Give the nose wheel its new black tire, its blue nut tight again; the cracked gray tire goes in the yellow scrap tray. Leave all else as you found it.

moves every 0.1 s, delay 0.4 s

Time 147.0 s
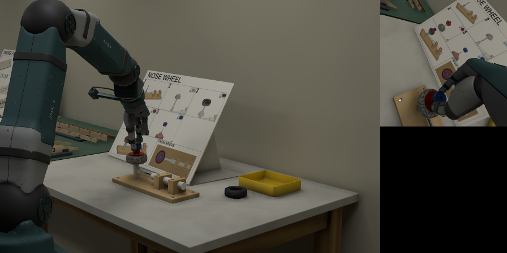C511 R467591661500600500533500595011t513529624i515563626m507545570e434511553

Ri500481494
Rt505521496i498481494
Rt497502500i504499500
Rt496499500i505503500
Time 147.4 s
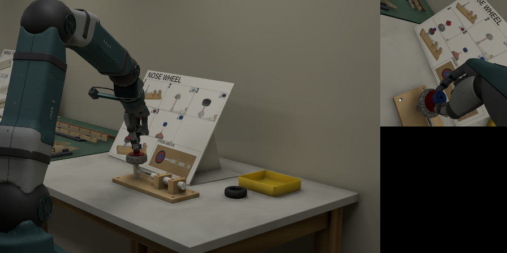C511 R467591661500600500533500594008t506531624i522561626m507545570e434511553

Rt497498500i504504500
Rt502496500i499506500
Rt509493500i491507500
Rt514493500i487507500
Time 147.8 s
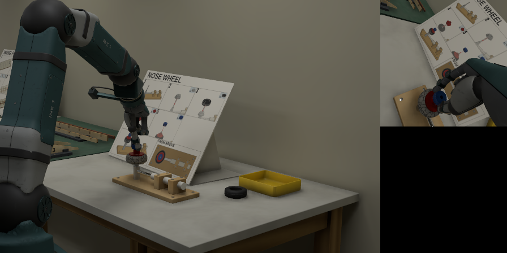C511 R467591660500600500533500594004t501533625i528558626m507545570e434511553

Rt513496499i488503499
Rt508503499i493496499
Rt504513497i499487497
Rt502519496i502481496
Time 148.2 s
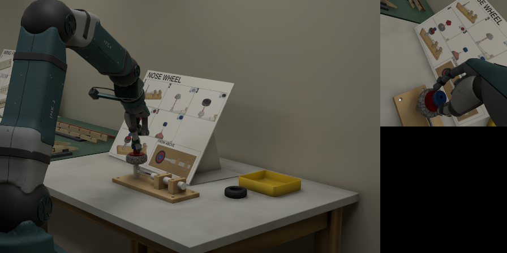C511 R467591661500600500533500594012t505528625i525565626m507545570e434511553

Rt498518496i503481495
Rt498518495
Rt498518494i503481493
Rt499519494i503481493
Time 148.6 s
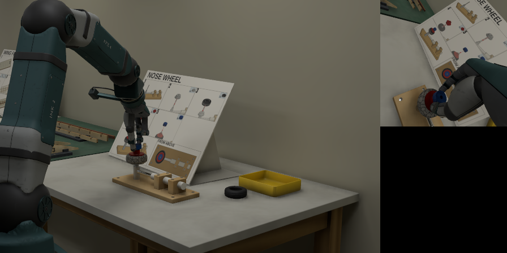C511 R467591661500600500533500594011t515528624i516564625m507545570e434511553

Rt500520495i503481493
Rt500521495i502481493
Rt502522495i501481493
Rt503522496i499481494
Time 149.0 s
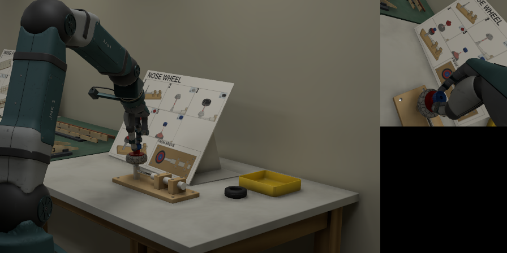C511 R467591661500600500533500595010t512529624i518563626m507545570e434511553

Ri497481494
Rt498502500i502499500
Rt497499500i504502500
Rt497498500i505503500
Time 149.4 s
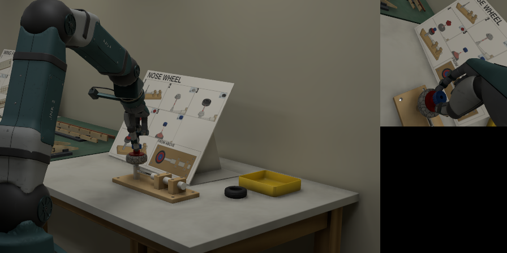C511 R467591660500600500533500594006t504532624i525559625m507545570e434511553

Rt500497500i501504500
Rt506494500i494507500
Rt512493500i488507500
Rt514494500i487505500
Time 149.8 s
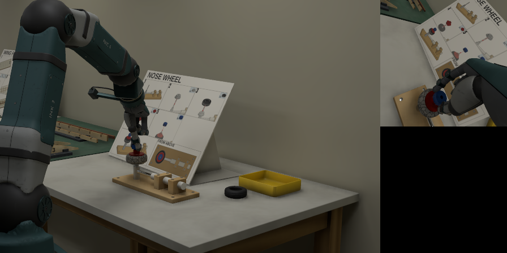C511 R467591660500600500533500594005t500532624i529559626m507545570e434511553

Rt510500499i491499499
Rt506509498i497490498
Rt503518496i501483496
Rt501519496i502481495
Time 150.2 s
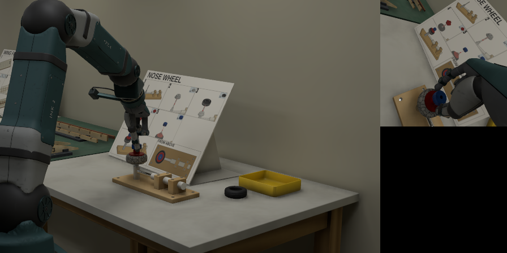C511 R467591661500600500533500594015t508526625i522566626m507545570e434511553

Rt498518495i503482494
Rt497518495
Rt497519495i504481494
Ri504481493
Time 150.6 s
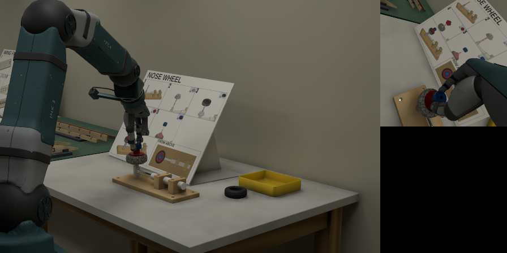C511 R467591661500600500533500594011t516529624i516563625m507545570e434511553

Rt500521495
Ri502481493
Rt503521496i499481494
Rt505521496i498481494
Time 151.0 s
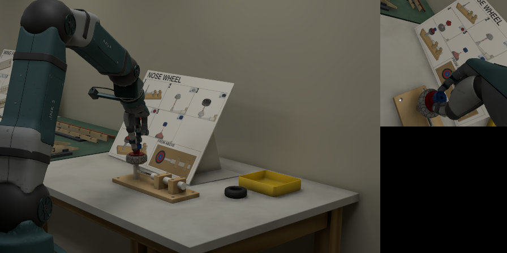C511 R467591661500600500533500595009t510529624i519562626m507545570e434511553

hold
Rt497501500i504500500
Rt496499500i505503500
Rt498497500i503504500
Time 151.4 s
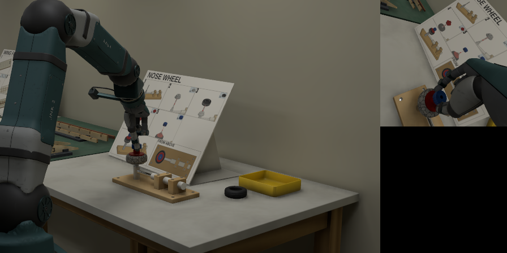C511 R467591660500600500533500594005t504532624i525559626m507545570e434511553

Rt503495500i497506500
Rt510493500i490507500
Rt514493500i487506500
Rt512497500i489502500
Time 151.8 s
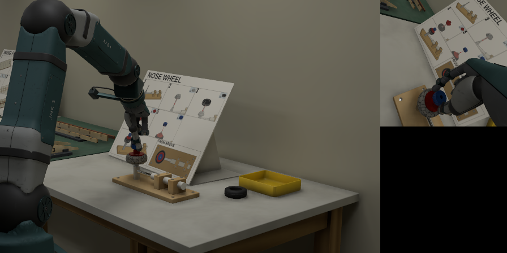C511 R467591661500600500533500594006t499532624i531560626m507545570e434511553

Rt507505499i495494499
Rt503515497i499485497
Rt502520495i502481495
Rt498518495i503481494
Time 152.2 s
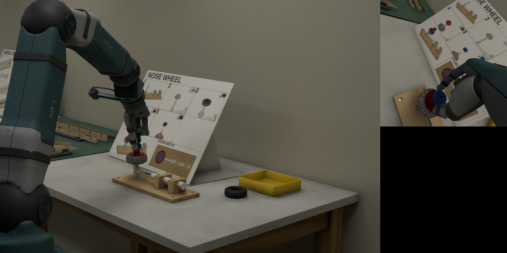C511 R467591661500600500533500594016t513525625i518567626m507545570e434511553

hold
Rt498518495
Rt499519495i504481493
Rt499520495
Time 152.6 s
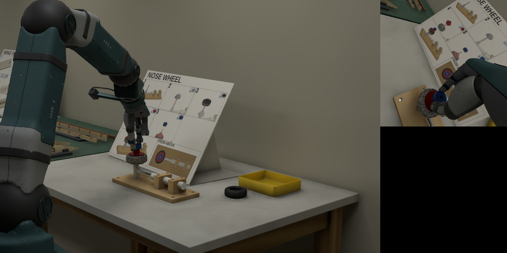C511 R467591661500600500533500594011t515529624i516563626m507545570e434511553

Rt500521495i502480493
Rt503521496
Rt505521496i499481494
Rt506521496
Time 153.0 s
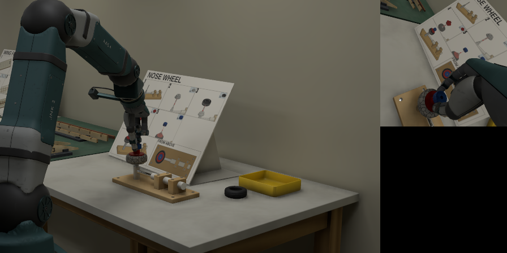C511 R467591661500600500533500594009t508530624i522562626m507545570e434511553

Rt497503500i504498500
Rt496499500i504502500
Rt497498500i504503500
Rt501496500i500505500
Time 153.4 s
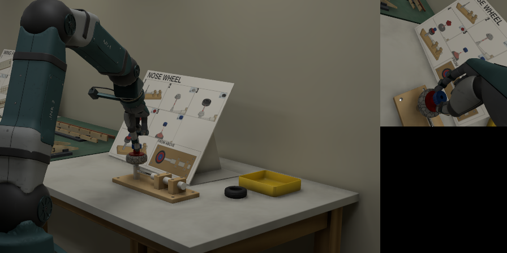C511 R467591660500600500533500594003t503533624i527558626m507545570e434511553

Rt508493500i493507500
Rt513493500i487507500
Rt513494500i487505500
Rt509501499i492498499
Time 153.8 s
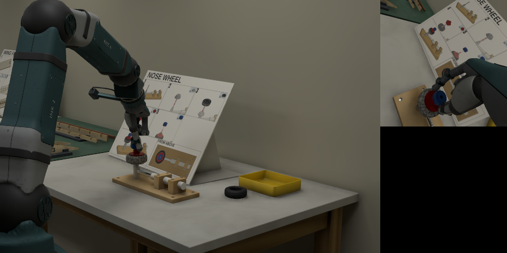C511 R467591661500600500533500594006t499532624i531560626m507545570e434511553

Rt505511497i498488497
Rt502519495i501481495
Rt498518496i503481495
hold
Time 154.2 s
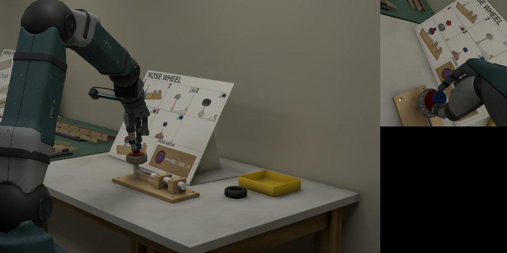C511 R467591661500600500533500594016t514525624i516567626m507545570e434511553

Rt497518495i503482494
Rt498519494i502481493
Rt499520495i503481493
Rt499521495
